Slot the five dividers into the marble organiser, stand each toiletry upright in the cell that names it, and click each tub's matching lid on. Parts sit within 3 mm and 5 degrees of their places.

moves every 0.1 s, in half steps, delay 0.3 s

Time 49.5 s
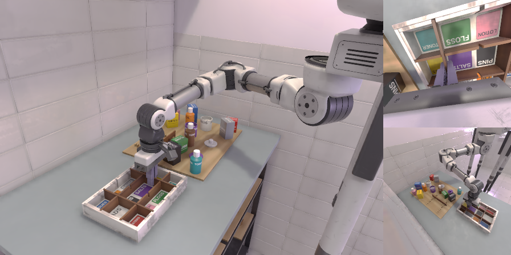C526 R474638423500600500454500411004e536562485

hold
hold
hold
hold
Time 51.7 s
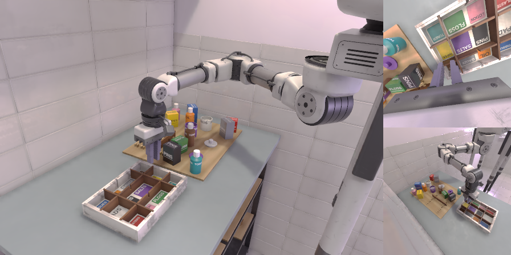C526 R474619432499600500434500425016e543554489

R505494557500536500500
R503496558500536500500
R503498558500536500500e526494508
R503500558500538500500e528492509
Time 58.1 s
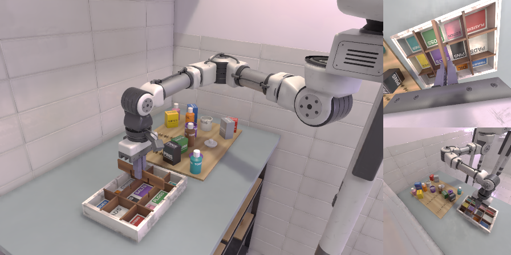C526 R466623410500600500449500414004e526555478

hold
hold
hold
hold
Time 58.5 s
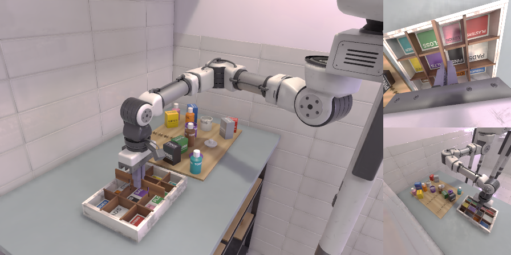C526 R466628409500600500454500411004e524559476

R500502500502500499500
R500504500
R500506500
R500508500
R500512500
R500512500
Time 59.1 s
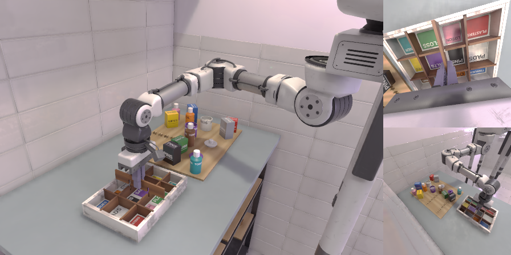C526 R466628409500600501454500411004e523559476

R500512500
R500512500
R500512500
R500512500
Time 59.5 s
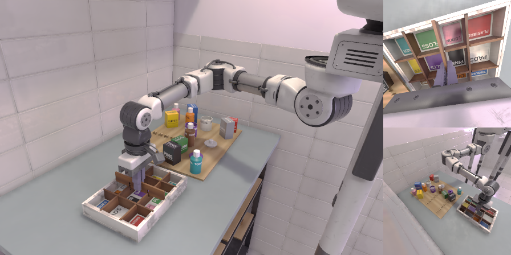C526 R466631409500600501454501411004e523560476

R500512500
R500510500
R500510500e500500500
R500512500e500500500
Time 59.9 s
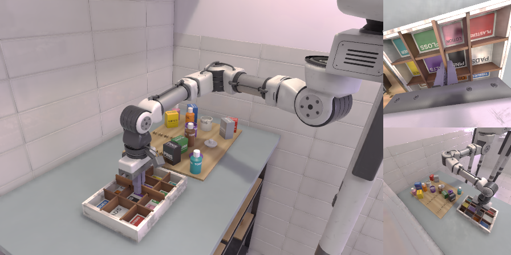C526 R466633409500600501454500411004e523562476

R500512500e500504500
R500512500e500504500
R500510500
R500506500
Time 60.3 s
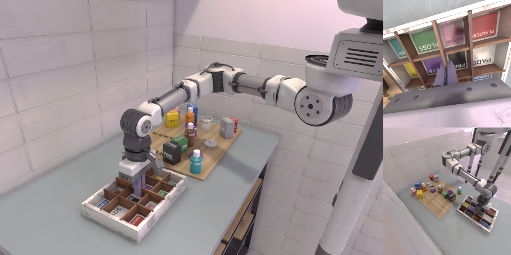C526 R466636409500600500454500411004e523562476

hold
hold
hold
R500500500500500500540
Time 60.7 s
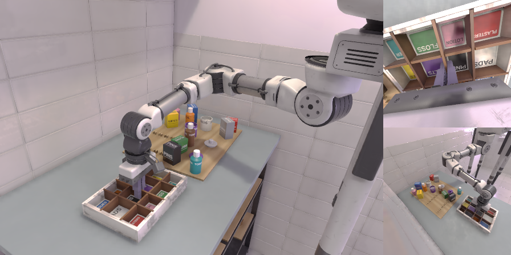C526 R466638409500600500454500411004e523563475

R500500500500500500540
R500500500500500500540
R500500500500500500540
R500500500500500500527
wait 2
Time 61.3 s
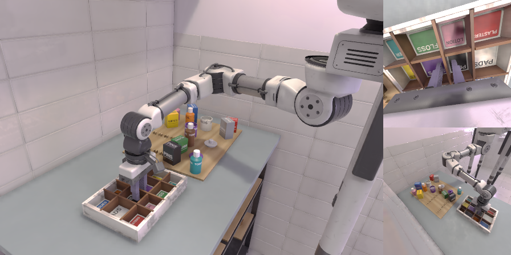C526 R466638409500600500454500411030e523563475

hold
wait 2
R500470500
R503440501
R511420515500504500500
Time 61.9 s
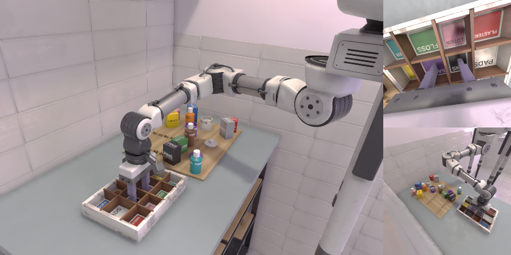C526 R466638409500600500454500411049e523563475

R523416533500510500500
R540426553500512500500e557452543
R551444570499514498500e576458551
R557460580499516498500
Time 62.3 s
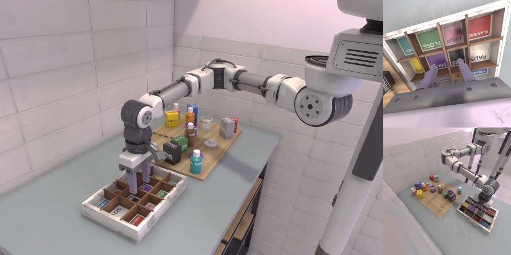C526 R467627410500600500453500412049e525558477

R559472583500516500500
R562480584500514500500e598486543
R563484586501514497500
R564488588501516497500
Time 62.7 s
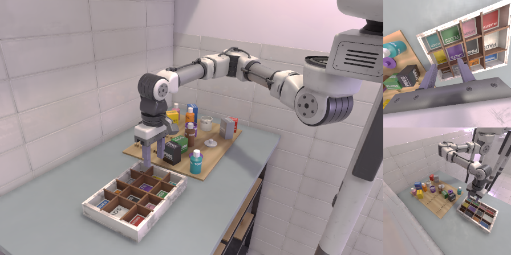C526 R477614424500600500444500417049e540550487

R561492587500516500500e609496525
R561496587500516500500e609496518
R564496588502516499500e607498510
R564498588502516499500e606502504
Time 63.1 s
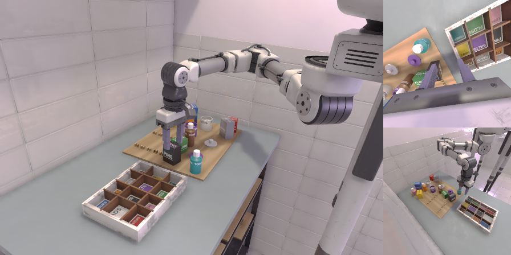C526 R491610442500600500435500424049e562549496

R563500586500516500500e604498496
R563502586499514498500
R564502588499514498500
R561500587500516500500e589502481
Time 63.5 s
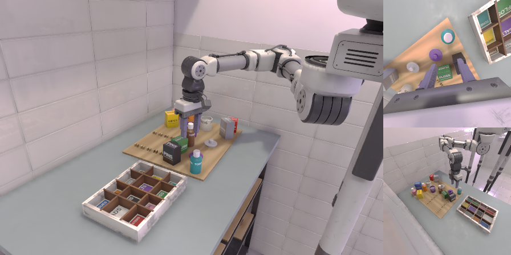C526 R504609460500600501426500432049e586549498

R563502586502516499500e585500479
R563504586502516499500e572504477
R563506586500516500500e568502475
R563508586500516500500
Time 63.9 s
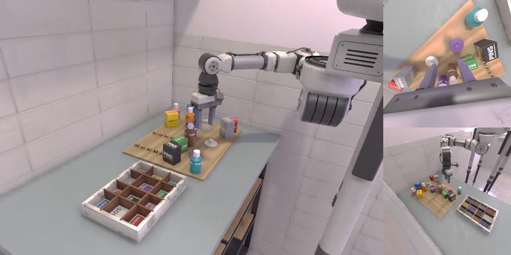C526 R518610479500600500419499441049e606549495

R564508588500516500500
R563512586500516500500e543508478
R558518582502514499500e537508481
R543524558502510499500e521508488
